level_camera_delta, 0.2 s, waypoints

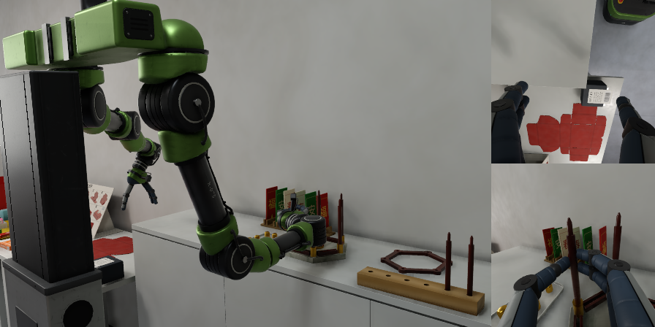R 151 381 1526, 17 -1 98, 98 0 -17, 6, tips 0 -11 145, 12 12 146, -12 12 146. L -463 423 1909, 0 100 0, -71 0 -71, 126, tips 0 75 145, 12 -74 147, -12 -74 147. Base. Camera 509, 0 14 99, 100 3 0

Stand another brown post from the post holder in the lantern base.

R500501500500500500494t500501500i500499500m500499500 L500500500
